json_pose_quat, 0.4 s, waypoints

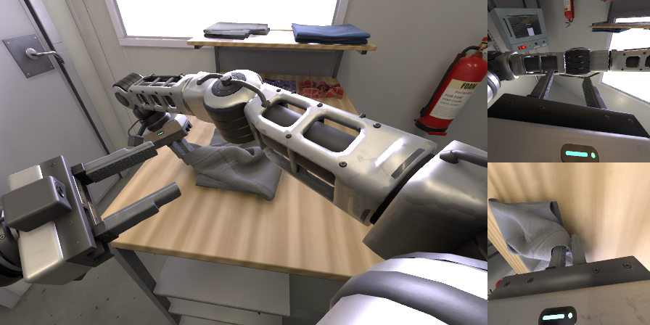R 555 -174 836, -29 -36 -89, 56 69 -46, 12. L 314 -63 1029, 2 -99 10, 96 5 29, 56. Base. Head -34 40. Camera 110 -48 1192, 63 -43 -64, -56 -83 0
{"right": {"position": [0.555, -0.174, 0.836], "rotation": [0.078, -0.324, -0.916, 0.224], "gripper": 0.012}, "left": {"position": [0.314, -0.063, 1.029], "rotation": [0.601, 0.534, 0.405, -0.436], "gripper": 0.056}, "base": [0.000, 0.000, 0.000], "head": [-0.600, 0.699]}

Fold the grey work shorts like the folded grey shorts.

{"right": {"position": [0.573, -0.156, 0.851], "rotation": [0.050, -0.329, -0.932, 0.142], "gripper": 0.035}, "left": {"position": [0.313, -0.063, 1.029], "rotation": [0.603, 0.536, 0.406, -0.429]}}
